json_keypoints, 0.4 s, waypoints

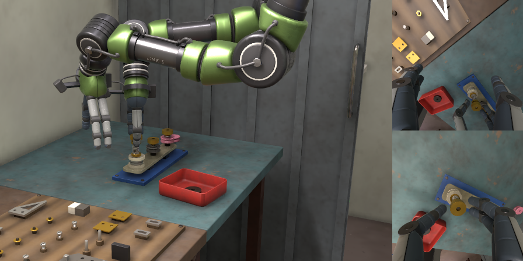R 567 63 113, 9 -15 -99, 51 -84 17, 40, tips 0 -29 145, 12 28 146, -12 28 147. L 600 199 154, 0 0 -100, 73 -68 0, 126, tips 0 74 146, 12 -72 147, -12 -73 147. Base. Camera -99 1277 560, 37 -88 -30, -92 -39 2
{"right": {"points": [556.3, 80.5, 231.0, 551.8, 88.4, 107.6, 582.4, 37.5, 117.9], "thumb": [0.0, -29.2, 144.9], "index": [11.5, 27.9, 146.4], "middle": [-11.5, 28.3, 146.8]}, "left": {"points": [600.1, 199.2, 273.6, 653.8, 149.8, 153.6, 546.5, 249.0, 153.7], "thumb": [0.0, 73.6, 146.2], "index": [11.5, -72.2, 147.3], "middle": [-11.5, -72.6, 147.2]}, "base": [0.0, 0.0, 0.000]}

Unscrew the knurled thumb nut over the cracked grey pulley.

{"right": {"points": [558.2, 75.7, 257.4, 554.3, 83.7, 134.1, 580.4, 30.8, 144.3], "thumb": [0.0, -29.0, 144.9], "index": [11.5, 28.6, 147.0], "middle": [-11.5, 28.8, 146.7]}, "left": {"points": [600.1, 199.3, 273.6, 647.5, 155.5, 153.6, 552.6, 243.2, 153.7], "thumb": [0.0, 63.2, 145.6], "index": [11.5, -62.3, 146.8], "middle": [-11.5, -61.5, 146.8]}, "base": [-0.1, -0.1, 0.000]}
